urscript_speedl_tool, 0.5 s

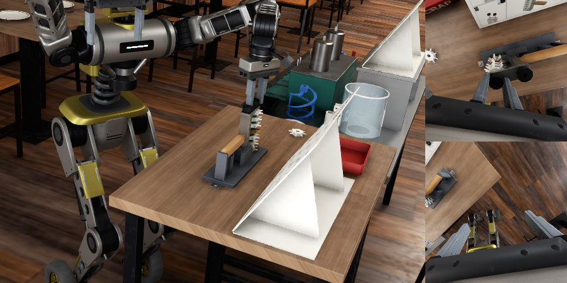R -189 376 1325, 0 100 0, -80 0 -60, 110. L 173 571 1520, 0 100 0, -79 0 -61, 27. Base. Camera 741, 4 42 91, 100 -10 0

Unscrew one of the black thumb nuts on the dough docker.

speedl(in_tool([0.000, 0.000, 0.000, 0.00, 0.00, 0.00]), a=5) # right
rq_move(0) # right
speedl(in_tool([0.000, 0.000, 0.000, 0.00, 0.00, -2.02]), a=5) # left
rq_move(223) # left
set_base([0.000, 0.000, 0.000])
